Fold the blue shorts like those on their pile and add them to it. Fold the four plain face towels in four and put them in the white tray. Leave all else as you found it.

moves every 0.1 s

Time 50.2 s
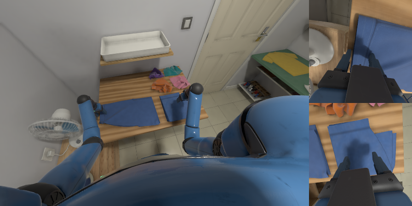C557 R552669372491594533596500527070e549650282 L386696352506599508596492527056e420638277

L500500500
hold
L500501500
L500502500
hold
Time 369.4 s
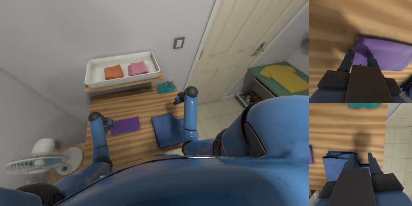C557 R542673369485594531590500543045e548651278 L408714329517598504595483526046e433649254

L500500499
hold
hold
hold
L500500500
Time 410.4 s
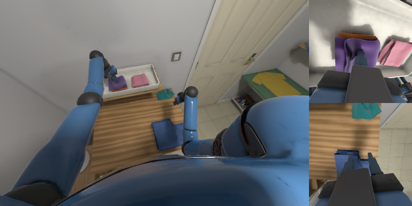C557 R542673369485594531590500543045e547651278 L422648401522597511593476526000e426596316

L496500498
L496501498
L496501499
L496501499
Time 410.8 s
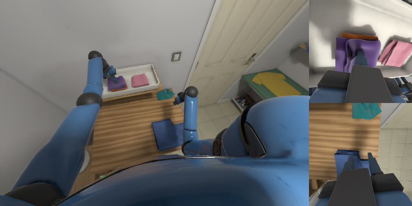C557 R542673369485594531590500543045e547651278 L421648400522597511593476526000e425596316

L496500499
L496501499
L496501499
L496501498
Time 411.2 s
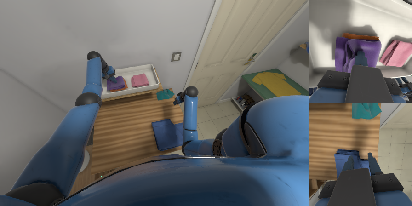C557 R542673369485594531590500543045e547651278 L419649400522597511594476526000e424596315

L496501498
L496501499
L496500499
L496500499
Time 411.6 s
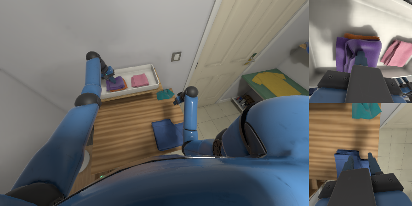C557 R542673369485594531590500543045e547651278 L418649399522597511593476526000e423596315

L498501499
hold
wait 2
L499501500
hold
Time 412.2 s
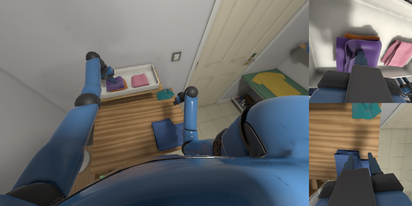C557 R542673369485594531590500543045e547651278 L417649399522597511593476526000e423596315

L499501499
hold
L501501500
L503501501
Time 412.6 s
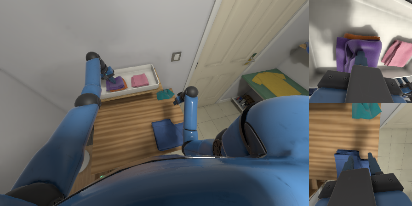C557 R542673369485594531590500543045e547651278 L417649399522597511593476526000e423597315

L504501501
L504501501
L505501501
L505501501
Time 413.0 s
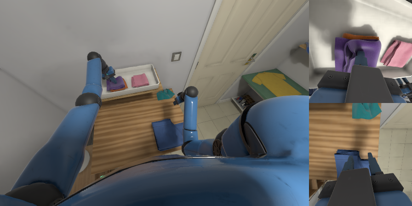C557 R542673369485594531590500543045e548651278 L419649400522597511594476526000e424596316

L505501501
L505501501
L505501501
L505501501
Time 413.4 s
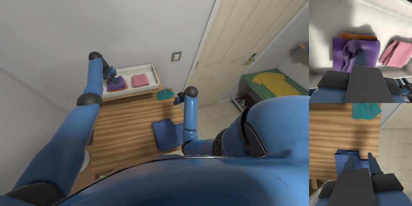C557 R542673369485594531590500543045e548651278 L421650400522597511594476526000e425596316

L504501501
L504501502
L505501502
L505500501
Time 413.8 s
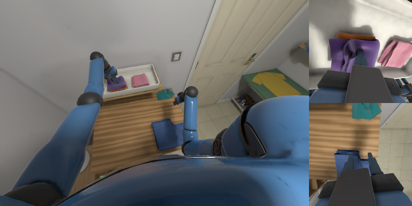C557 R542673369485594531590500543045e548651278 L423650401522597511594476526000e426596316

L505500501
L504501501
hold
hold
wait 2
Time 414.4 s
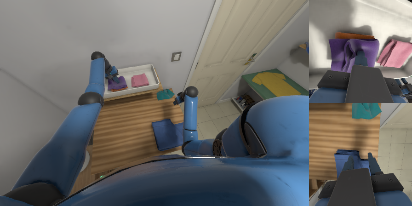C557 R542673369485594531590500543045e548651278 L424650401522597511594476526000e427596316

L501496500
L501490500500500499507
L501484500
L500480500501500499510
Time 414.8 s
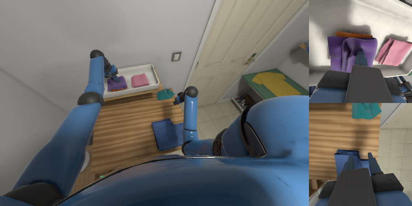C557 R542673368485594531590500543045e548651278 L424646401522597511593475526000e426595316

L497478499503500496500
L493479497504499492507
L487482495504499491500
L484485494505499491506
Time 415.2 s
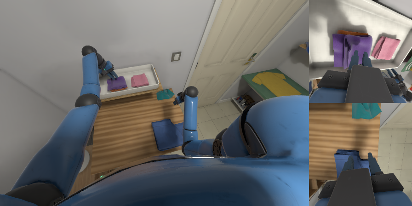C557 R542673369485594531590500543045e547651278 L421637400531594517590466525016e422598314

L484488495505499490500
L486492496504500490504
L488494496503500490500
L489495495503500490505
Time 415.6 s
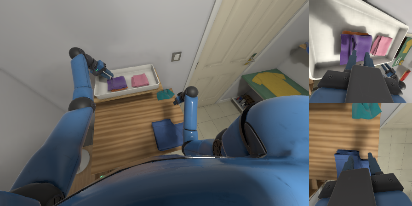C557 R542673369485594531590500543045e548651278 L415633398544587523584451523026e415600311

L488496495503500490500
L488497496502500490504
L489497497502500491500
L490498497502500492500
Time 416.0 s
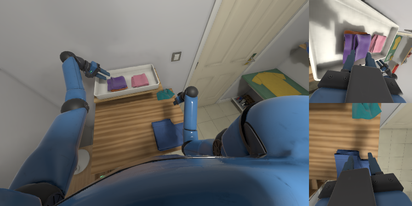C557 R542673369485594531590500543045e548651278 L410632396556578526576438521035e409599309

L493498497502500494500
L496498498501500496500
L498499499501500498500
hold
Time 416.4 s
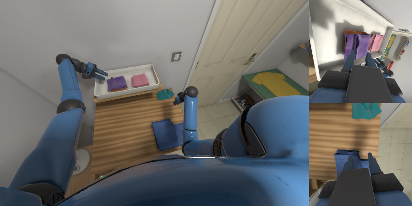C557 R542673369485594531590500543045e548651278 L407631395561574528572433520035e406599308

hold
L501502499499500499500
L501505499
L502508499500501498500
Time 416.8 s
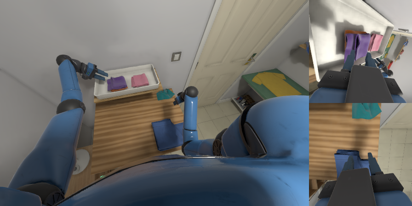C557 R542673369485594531590500543045e547651278 L408632395562573527571432520035e406599308

L503510498500501497500
L504510498499501497500
L505510498499502497500
L506510499499502497500
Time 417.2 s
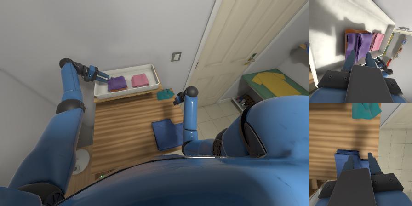C557 R542673369485594531590500543045e548651278 L410637395566570525568429519035e406598308

L506510500500501498500
L507509500500500499500
L507510500
L508509502
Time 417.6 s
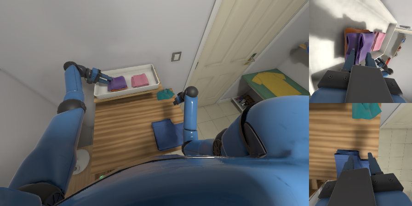C557 R542673368485594531590500543045e548651278 L412641395568569525567428519035e407599308

L509508502
L509507502
L509507502
L508506501
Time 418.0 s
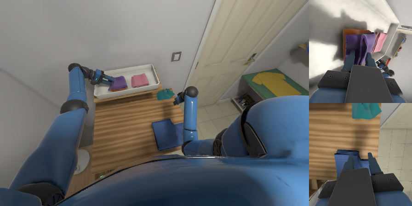C557 R542673369485594531590500543045e548651278 L416645396568569524567428519035e409600309

L505503501500500500497
L503501501500500500496
L501500500500500500509
hold
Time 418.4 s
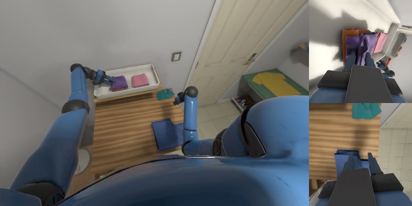C557 R542673369485594531590500543045e548651278 L418646396568569524567428519030e410600309

hold
hold
hold
hold
hold
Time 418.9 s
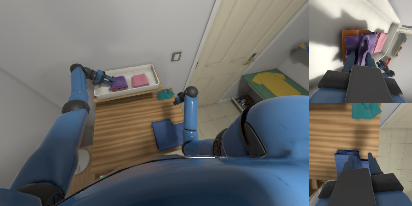C557 R542673369485594531590500543045e547651278 L418646396568569524567428519033e410600309

L501501501499500504500
L502502501498500508503
L503502501497500511500
L504503501496500514504
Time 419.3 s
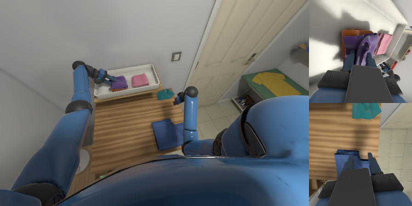C557 R542673369485594531590500543045e548651278 L418646397558578522576438521037e413602309

L503503500496500515500
L503503500496500514500
L502502500497500512500
L502501501497500510497
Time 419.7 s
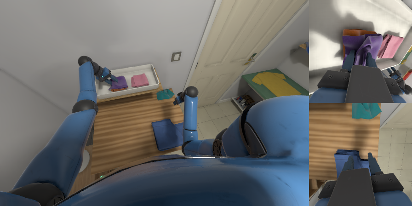C557 R542673369485594531590500543045e547651278 L419647396541590517586456524037e418603311

L500502500498500506500
L499501500500500502492
L498502499500500500500
L497501499500500500492
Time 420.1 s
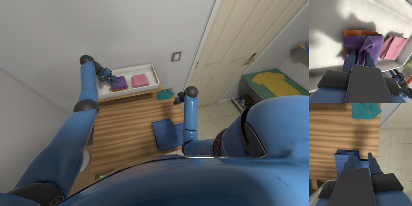C557 R542673369485594531590500543045e547651278 L419648396538591516588459525029e419603311

L498501500500500500496
L498501500500500500492
L498501499
L498501499500500500496
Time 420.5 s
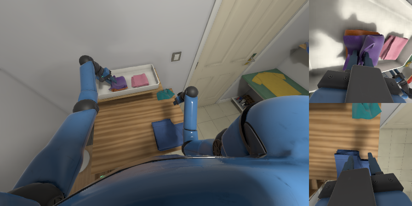C557 R542673369485594531590500543045e547651278 L418648396538591516588459525020e419603311

hold
L499501500
L499502500
L499501500
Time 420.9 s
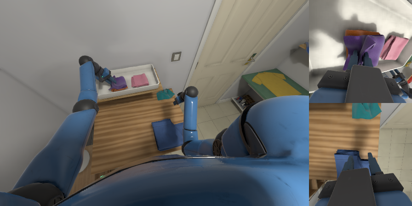C557 R542673369485594531590500543045e547651278 L417648396538591516588459525020e419603311

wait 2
L500500500
L500499500500501500494
L500498500
L500498500500500500492
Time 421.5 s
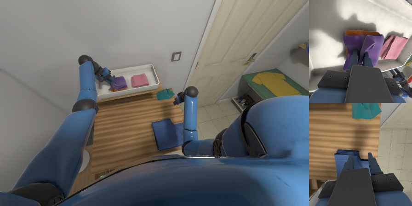C557 R542673369485594531590500543045e547651278 L417647396538591516588459524018e418602311

L499499500
L499500499500500500494
hold
hold
hold
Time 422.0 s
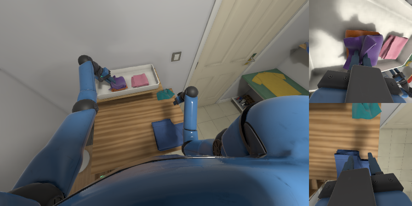C557 R542673369485594531590500543045e547651278 L417647396538591516588459524014e418603311

L499499500500500500494
hold
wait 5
L499501499500500500510
L498501499500500501508
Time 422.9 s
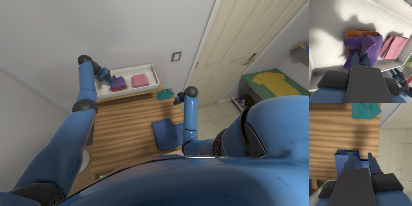C557 R542673369485594531590500543045e547651278 L416647396538591516588459524013e418602311

L498500499498500506500
L498499499497500511500
L499498500496500514500
L500498500496500515507
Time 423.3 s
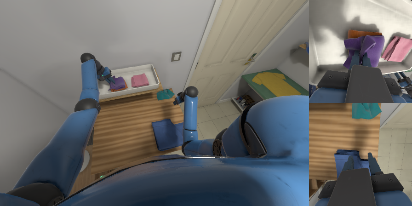C557 R542673369485594531590500543045e548651278 L416647396525596512593472525013e422602312

L500497500496500516500
L500497500496500516500
L500497500496500515497
L501498500497500513500
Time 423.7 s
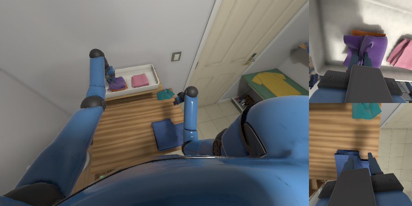C557 R542673369485594531590500543045e547651278 L416646396502600506596496527018e428600314

L501498500498500508500
L500499500499500502496
L501500500
L501501500500500500495
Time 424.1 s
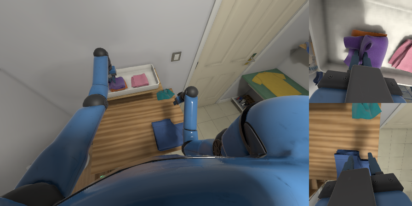C557 R542673368485594531590500543045e547651278 L416645396496600504596503527015e430599315

L502500500
hold
hold
L501500500500500500495
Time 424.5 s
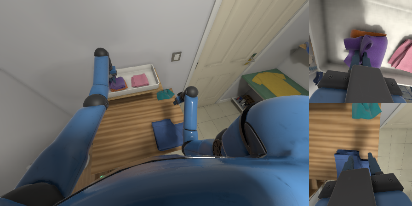C557 R542673369485594531590500543045e547651278 L417645396496600504596503526012e431599315

L501500500
hold
hold
L500500500500500500496
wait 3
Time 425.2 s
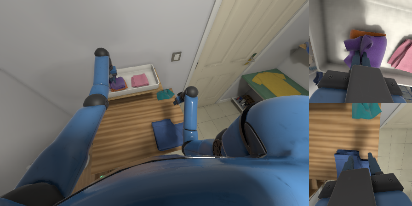C557 R542673369485594531590500543045e547651278 L417646396495600504596503526010e431599316

L500498499502499495500
L499496499503499490500
L499494499503500487500
L499493500504500485500
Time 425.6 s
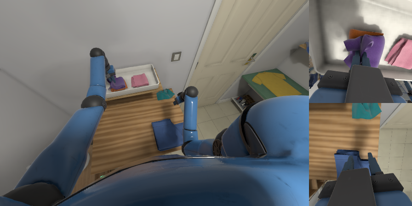C557 R542673368485594531590500543045e547651278 L417644396507599508596491527009e427600314

L499493500504500484500
L499492499504500484500
L499492499504500486500
L499494500503500489500
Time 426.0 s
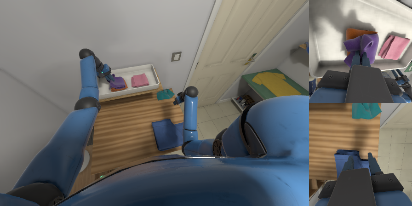C557 R542673369485594531590500543045e548651278 L417641396529595514591468526009e421601312

L500496500502500493500
L500498500501500497496
hold
hold
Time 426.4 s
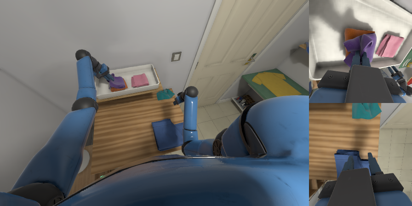C557 R542673369485594531590500543045e548651278 L416640396535592515589462525009e419601312

hold
hold
hold
L501500499501500495500
L501501499502500490500
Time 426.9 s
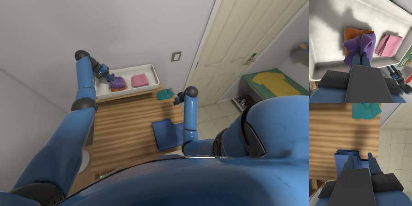C557 R542673368485594531590500543045e547651278 L416640396539591516587458525009e418601312

L500501500504500487500
L500501500505500485500
L500501500504500484500
L500500500504500484500
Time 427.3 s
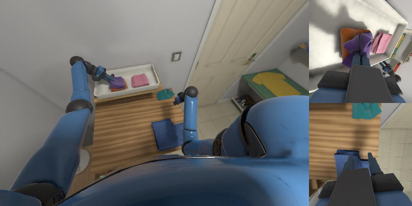C557 R542673369485594531590500543045e548651278 L417641396558579521576438521009e413601310

L500499500504500486500
L500500499503500489510
L502499500502500494505
L502498500501500498509
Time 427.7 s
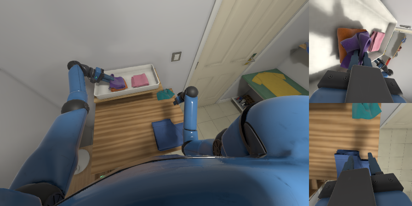C557 R542673369485594531590500543045e548651278 L417641396568569524567428518019e410600309

L502498500
L502498500
hold
hold
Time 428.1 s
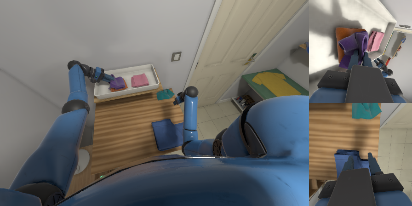C557 R542673369485594531590500543045e547651278 L417640396568569524567428518017e410600309

hold
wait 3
L499499499500500500504
L498499499500500500509
L497500499
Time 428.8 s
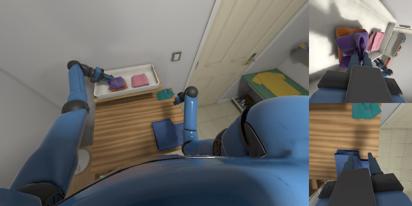C557 R542673369485594531590500543045e547651278 L417640396568569524567428518017e409600309

L497500499500500500512
L497499499
L497499499
hold
